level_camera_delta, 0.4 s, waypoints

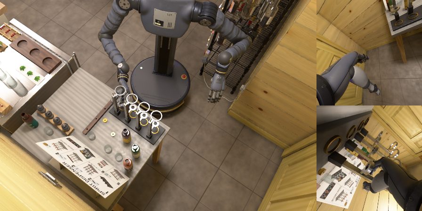R -176 1317 614, -58 1 -81, 81 -2 -58, 31, tips 15 24 124, 23 70 126, 6 69 125, -10 40 66, -21 39 60. L 366 1318 700, 0 100 0, 21 0 98, 96, tips 15 12 123, 21 -106 124, 4 -106 125, -13 -107 122, -28 -104 102. Base. Camera 1463, 4 91 42, 100 -4 0

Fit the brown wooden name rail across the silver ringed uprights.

R515500520500500501502t500499500i500500500m500502500r500500500l500500500 L500500500 B500500500
